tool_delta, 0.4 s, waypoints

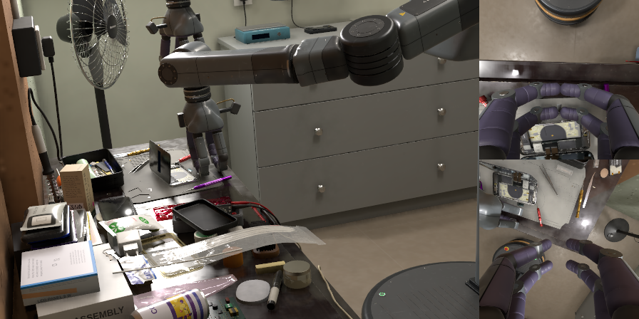R -165 380 1808, 0 100 0, -63 0 77, 24, tips 22 -22 176, 22 22 176, -22 22 176, -22 -22 176. L -113 564 1611, 6 100 3, 27 1 -96, 0, tips 22 10 155, 22 -7 155, -22 -10 156, -22 12 156. Camera 564, -3 32 95, 100 8 0

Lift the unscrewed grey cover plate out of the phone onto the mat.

R500500500500500500501t500499500i500500500m500500500r500500500 L500500500500500500518t500509501i500488501m500492499r500507499
